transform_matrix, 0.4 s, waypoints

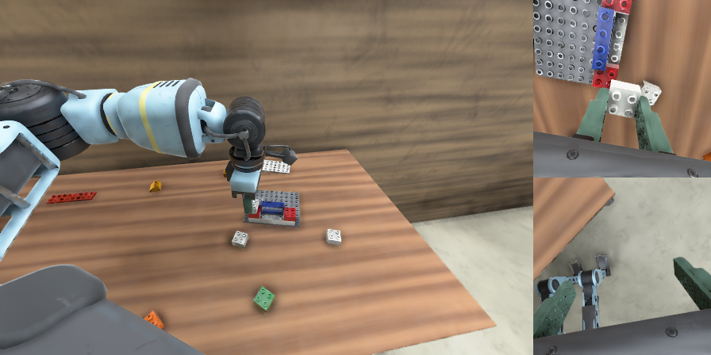R 362 -350 201, 1 -1 -100, 0 -100 1, 110. L 490 175 100, -1 1 -100, -97 -23 1, 30. Base. Head 21 42. Camera 223 30 455, 69 27 -67, 36 -93 0
right matrix: 1.000 0.001 0.007 0.362 0.001 -1.000 -0.006 -0.350 0.007 0.006 -1.000 0.201; gripper: 0.110
left matrix: 0.235 -0.972 -0.013 0.490 -0.972 -0.235 0.010 0.175 -0.012 0.010 -1.000 0.100; gripper: 0.030
base: 0.000 0.000 0.000
head: 0.368 0.733

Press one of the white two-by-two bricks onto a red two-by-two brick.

right matrix: 1.000 0.001 0.007 0.362 0.001 -1.000 -0.004 -0.350 0.007 0.004 -1.000 0.201
left matrix: 0.258 -0.966 -0.002 0.533 -0.966 -0.258 0.008 0.094 -0.008 0.000 -1.000 0.103; gripper: 0.000
